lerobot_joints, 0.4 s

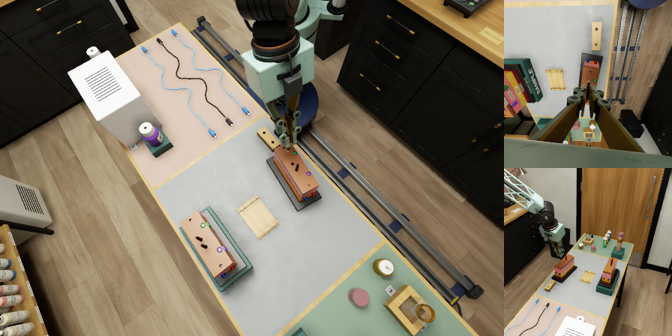R joints -2 18 116 19 34 -52, 721 92 216, 23 19 -95, -64 77 0, 6. Torso joints 46. Base. Camera 1054 95 815, -36 -12 -93, -19 98 -6
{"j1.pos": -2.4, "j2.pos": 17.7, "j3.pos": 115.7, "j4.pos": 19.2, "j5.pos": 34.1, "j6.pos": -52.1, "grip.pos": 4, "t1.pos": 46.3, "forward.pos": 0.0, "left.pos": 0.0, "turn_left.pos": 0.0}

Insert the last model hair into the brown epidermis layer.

{"j1.pos": -3.7, "j2.pos": 19.9, "j3.pos": 114.2, "j4.pos": 20.9, "j5.pos": 32.0, "j6.pos": -52.2, "grip.pos": 0, "t1.pos": 46.3, "forward.pos": 0.0, "left.pos": -0.1, "turn_left.pos": 0.0}
